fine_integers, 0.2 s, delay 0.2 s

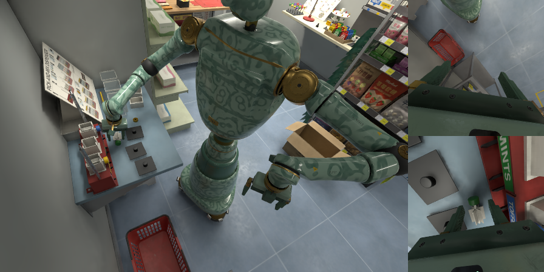R 453 -373 823, 13 -7 -99, 89 -44 15, 54. L 295 357 1025, 0 -1 -100, -34 94 -1, 110. Base. Camera 679 347 1680, -52 -37 -77, -68 73 10
45283,-37283,82291,25552,15866,1126,5442,29497,35734,102506,5461,-30926,105,11000,0,0,0

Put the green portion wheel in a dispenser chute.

45359,-37166,80271,25579,15722,1223,5442,29492,35731,102508,5461,-30928,102,11000,-2,-2,0
